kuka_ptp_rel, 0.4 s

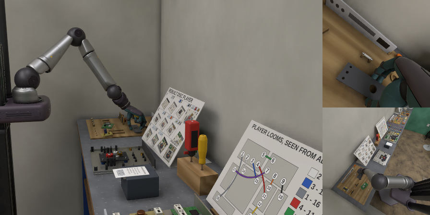R joints -34 56 -32 103 -45 -17 71, 602 79 845, 2 0 -100, 100 -1 2, 38, tips 15 19 124, 24 72 125, 7 72 125, -10 40 61, -21 40 55. Torso joints 720. Base. Camera 225 -1802 1368, 26 94 -21, 96 -26 1

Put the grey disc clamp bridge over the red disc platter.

PTP_REL {A1 0.45, A2 -1.21, A3 0.54, A4 0.26, A5 -1.04, A6 0.76, A7 0.18}
GRIP(23.0)
SET_ring({ring_x 0.1, ring_y 0.9, ring_z -3.0})
SET_little({little_x -0.4, little_y 0.6, little_z -1.9})
